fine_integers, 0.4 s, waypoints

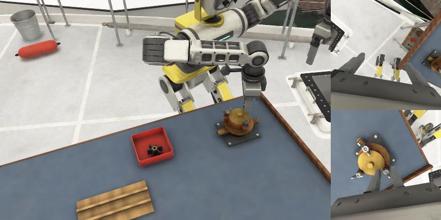R 416 -158 941, 0 0 -100, -76 65 0, 28. L 459 131 1041, 0 0 -100, 0 -100 0, 110. Base. Camera 857 -721 1642, -61 34 -72, 55 83 -8
41642,-15762,94134,-13071,28559,38,2826,45891,13149,104112,-31415,-9,-6,11000,0,0,0

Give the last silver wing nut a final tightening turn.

41642,-15762,94534,-13028,28584,41,2825,45921,13167,104092,-31416,-10,-6,11000,-43,9,-1
